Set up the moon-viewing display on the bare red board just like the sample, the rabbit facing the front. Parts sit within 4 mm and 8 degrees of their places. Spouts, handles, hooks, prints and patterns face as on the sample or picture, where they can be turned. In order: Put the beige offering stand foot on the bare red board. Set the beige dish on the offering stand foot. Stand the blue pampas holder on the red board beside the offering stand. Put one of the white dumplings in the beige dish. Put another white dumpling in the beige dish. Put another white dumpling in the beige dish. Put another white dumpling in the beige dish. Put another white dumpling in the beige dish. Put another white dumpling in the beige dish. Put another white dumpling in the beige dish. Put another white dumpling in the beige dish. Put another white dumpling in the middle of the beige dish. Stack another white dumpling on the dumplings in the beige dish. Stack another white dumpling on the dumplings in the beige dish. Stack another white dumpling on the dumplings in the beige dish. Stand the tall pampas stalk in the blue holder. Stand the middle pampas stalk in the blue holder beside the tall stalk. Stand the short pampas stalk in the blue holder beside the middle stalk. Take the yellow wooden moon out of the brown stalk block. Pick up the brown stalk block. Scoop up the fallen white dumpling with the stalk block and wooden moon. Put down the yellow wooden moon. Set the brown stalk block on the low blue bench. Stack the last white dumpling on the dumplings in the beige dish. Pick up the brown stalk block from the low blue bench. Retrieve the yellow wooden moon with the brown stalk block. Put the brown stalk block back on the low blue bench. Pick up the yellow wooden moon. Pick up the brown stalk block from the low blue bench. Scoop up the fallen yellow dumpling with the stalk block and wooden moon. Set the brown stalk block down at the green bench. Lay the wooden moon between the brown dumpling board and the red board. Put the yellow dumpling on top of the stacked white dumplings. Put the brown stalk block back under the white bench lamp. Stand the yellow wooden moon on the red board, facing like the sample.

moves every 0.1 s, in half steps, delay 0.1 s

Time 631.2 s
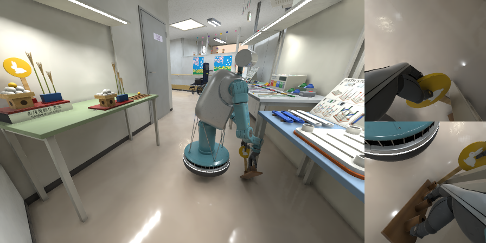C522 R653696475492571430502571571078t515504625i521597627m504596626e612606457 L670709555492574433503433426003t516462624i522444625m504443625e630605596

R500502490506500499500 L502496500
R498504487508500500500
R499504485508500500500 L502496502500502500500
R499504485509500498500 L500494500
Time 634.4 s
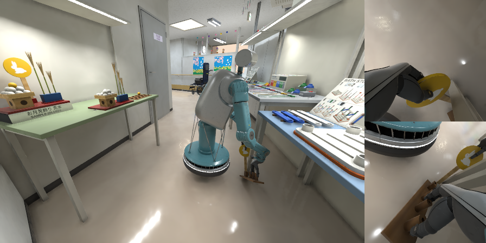C522 R652704463493587450503550587078t515504625i521597627m504596626e608604445 L671706557490572431503431428003t516462624i522444625m504443625e630605599

L498498498496500499500
R502500500 L498498498496498499500
L498500498496498499500
R502500498 L498500500496500499500
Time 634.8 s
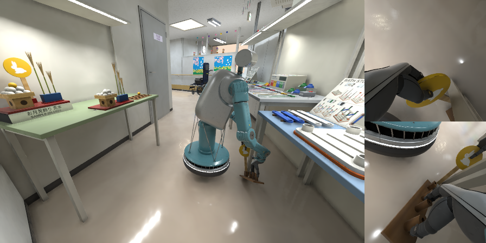C522 R652705463493587451503549587078t515504625i521597627m504596626e609604445 L671705556491570429502429430003t516462624i522444625m504443625e629605600

R500500498502502500500 L498500500496500499500
L500498500
L500498498498500500500
hold
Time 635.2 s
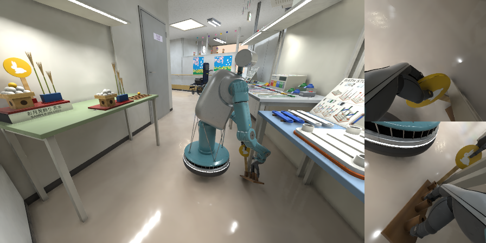C522 R652705462492587452504549587078t515504625i521597627m504596626e609604445 L671705556491568427502427431003t516462624i522444625m504443625e629605601

hold
R502500502
R501500504 L500498500
R500498508 L500494500
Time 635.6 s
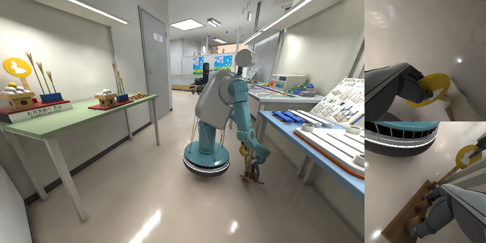C522 R652705463492587452504549587078t515504625i521597627m504596626e609604445 L671705556491568427502427432003t516462624i522444625m504443625e629605601

R500498508 L500492500
R500500510 L500494498
R502500511 L500494498
R502498511 L500494500
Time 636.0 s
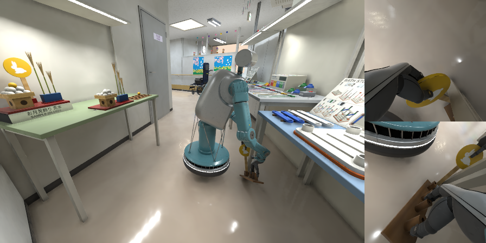C522 R652705464492587452504549587078t515504625i521597627m504596626e609604446 L671704556491568427502427432003t516462624i522444625m504443625e628605601

R502498511 L500492500500502498500
R500500510502500500500 L500492500
R500500510 L500494500
R502498509 L500494500
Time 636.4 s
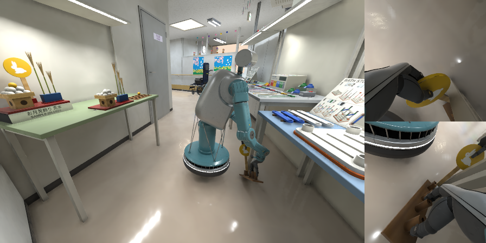C522 R652705466492587452504549587078t515504625i521597627m504596626e610604447 L671703556491568428501427431003t516462624i522444625m504443625e627605602

R502498509 L500492500
R502498511 L500492500
R502498511 L500492500498500500500
R502496511 L500492500e502496511
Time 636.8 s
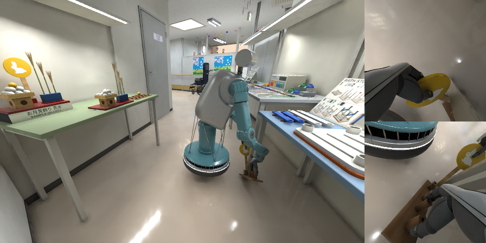C522 R653705468492587452504549587078t515504625i521597627m504596626e610605449 L671701556491569428501427431003t516462624i522444625m504443625e627604603

R502496511 L500492500
R502498511 L500490500
R500498510 L498492500
R502498509 L500492500
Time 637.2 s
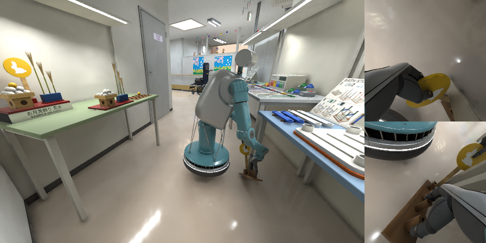C522 R653705470492587452504549587078t515504625i521597627m504596626e611605450 L671700556491568427501427432003t516462624i522444625m504443625e627604605

R502498511 L500492500
R502498509 L500494500
R501498506 L500496500
hold
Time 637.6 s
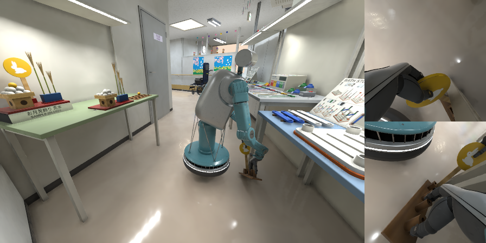C522 R653705472492587452504549587078t515504625i521597627m504596626e611605451 L671698556491568427501427432003t516462624i522444625m504443625e626604606

R500498502
hold
hold
L500498500500502498500
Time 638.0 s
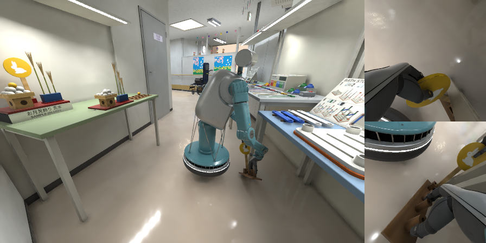C522 R653705473492587452504549587078t515504625i521597627m504596626e611605451 L671698556491568427501427432003t516462624i522444625m504443625e626604606

hold
R498496502502500498500 L500498500499504496500
R496496501 L502498500499508494500
R496496501501500496500 L502496500499508494500
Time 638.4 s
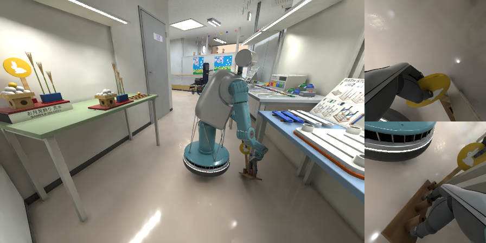C522 R653705473492587452504548587078t515504625i521597627m504596626e611605451 L671698556491568427498427432003t516462624i522444625m504443625e626604607

L502496500499506494500t503480492i498514494m501507497
R493498503501500496500 L498494498499506494500
R491498502499500494500 L497492495499506494500
R491498502499500494500 L497492495502506492500
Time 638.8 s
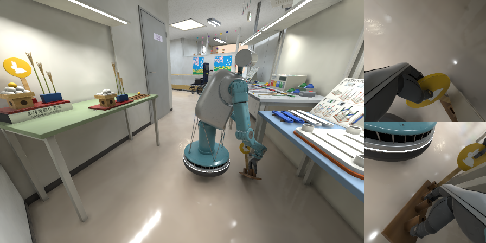C522 R652704473494587452505549587078t515504625i521597627m504596626e609605450 L671697555491569428491427432003t516462624i521444625m505443625e625603608

R491498504501500494500 L497492495502506492500
R491498504502500492500 L496492497502506492500
R491498504500500492500 L497490495502506492500
R491498502499500494500t501515500 L497492495502506492500
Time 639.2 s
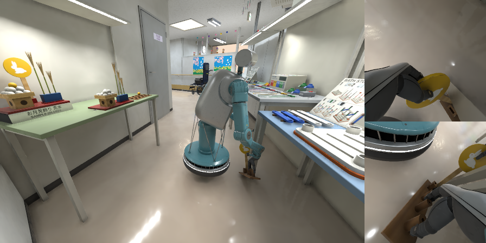C522 R650704473499587451508549587078t515504625i521597627m505596626e605606449 L671695555491570429484429432003t516462624i521444625m505443625e623603609

R491498502499498494500 L495492495502506492500
R491498502501500494500 L495492497502504492500
R491498504501500494500 L495492497502504492500
R493496505500500492500 L494492499500504492500
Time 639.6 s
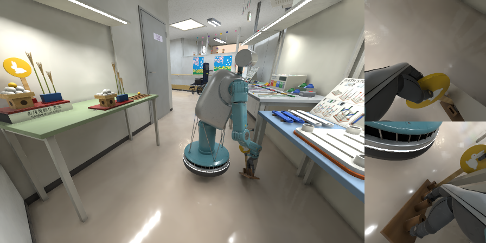C522 R649704474503587450509549586078t515504625i521597627m505596626e601606448 L670693554493572431477431431003t516462624i521444625m505443625e621603610

R491496502500500492500 L490492500498504491500
R489494502501500494500 L487494502498502491500
R491494502501500494500 L489494502499502494500
R491494502499500494500 L489494504499502494500
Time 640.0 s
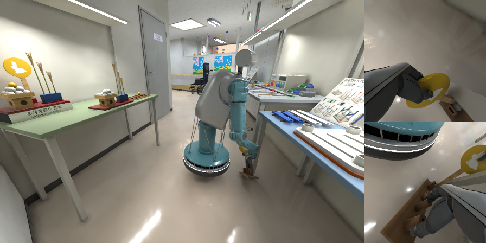C522 R647704474507586450512549586078t516504625i521597627m505596626e597606447 L668692554495572430471432432003t516462624i521444625m505443625e617602612

R491494502499500494500 L489492502498504491500
R492492500501500494500 L488488500500504492500
R490490500503500496500 L491482496502506492500
R492488498 L491480494504508493500e493494513
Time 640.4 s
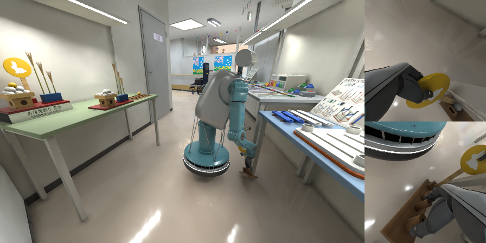C522 R645703475510585449514549586078t516504625i521597627m505596626e593605446 L666690554498572430466434433003t516462624i521444625m505443625e614601614

R492488498504500499500 L491480494504508493500
R492488498 L493480495502508492500
R492488498505498497500 L491480496502508492500
R492488498 L491482496504508493500
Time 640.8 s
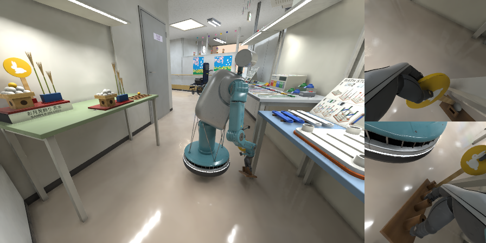C522 R644700474511586451514548587078t516504625i521597627m505596626e591605444 L664686553498573432458438434003t516462624i521444625m505443625e612600616

R492488500 L491480494504506493500
R492488500502500498500 L491480494502506492500
R492488498505500497500 L491480494502508492500
R492488498 L493480495502508492500
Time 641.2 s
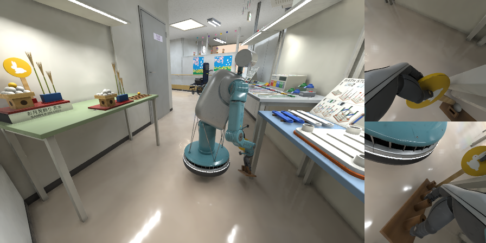C522 R642698474513587452514547587078t516504625i521597627m505596626e588604442 L662682552499575434451442435003t516462624i521444625m505443625e609599618

R492488498 L491480496504508493500
R492488498502500498500 L491480496504508493500
R492488498505500497500 L493482495502508492500
R494490501 L493486496501506494500
